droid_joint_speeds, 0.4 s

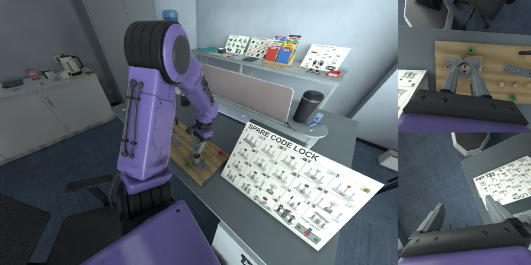R joints 152 27 59 75 12 -136 92, 461 -164 462, 0 0 -100, 0 100 0, 94. L joints 159 15 -29 116 5 -61 -3, 340 446 125, -25 -2 -97, -8 100 0, 31. Torso joints 654. Base. Head 56 42. Camera 97 69 627, 42 62 -67, 83 -56 0

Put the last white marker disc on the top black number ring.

[0.00, 0.00, 0.00, 0.01, 0.00, 0.00, 0.00, 0.00, -0.19, 0.08, 0.03, 0.01, -0.08, 0.25, -0.05, 0.71, 0.000, 0.000, 0.000, 0.000, 0.00, 0.00]
